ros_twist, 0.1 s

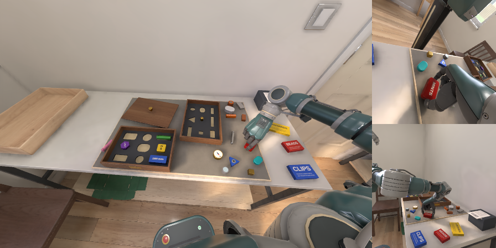R 348 -390 30, 1 0 -100, -52 86 0, 37, tips 15 11 125, 15 82 126, 7 44 67, -10 40 60, -21 39 54. Base. Head -14 49. Camera 127 -25 516, 64 -16 -76, -25 -97 0

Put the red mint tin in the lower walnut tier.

twist: {linear: {x: 0.001, y: 0.000, z: 0.057}, angular: {x: 0.00, y: 0.00, z: 0.00}}
gripper: {position: 0.022}
thumb: {thumb_x: 0.000, thumb_y: 0.000, thumb_z: 0.000}
index: {index_x: 0.000, index_y: 0.000, index_z: 0.000}
middle: {middle_x: 0.000, middle_y: 0.000, middle_z: -0.016}
ring: {ring_x: 0.000, ring_y: 0.000, ring_z: 0.000}
little: {little_x: -0.002, little_y: 0.006, little_z: -0.011}
cmd_vel: {linear: {x: 0.000, y: 0.000}, angular: {z: 0.00}}
head: {pan: 0.00, tilt: 0.00}
